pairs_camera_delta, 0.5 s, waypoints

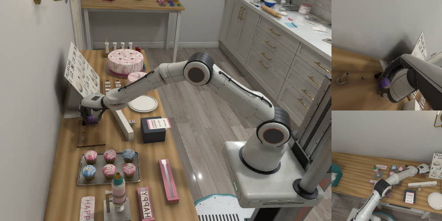R -393 42 1374, -22 60 77, -82 -55 19, 37, tips 21 37 177, 34 95 178, 9 95 178, -14 57 94, -30 55 84. Base. Camera 1734, 8 -79 -60

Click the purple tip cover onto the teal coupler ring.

position x=+0 y=+0 z=-1 grip=-14 thumb thumb_x=+0 thumb_y=+6 thumb_z=+0 index index_x=+0 index_y=-10 index_z=+1 middle middle_x=+0 middle_y=-5 middle_z=+0 ring ring_x=+0 ring_y=+0 ring_z=+0 little little_x=+0 little_y=+0 little_z=+0 | base forward=+0 left=+0 turn_left=+0.0
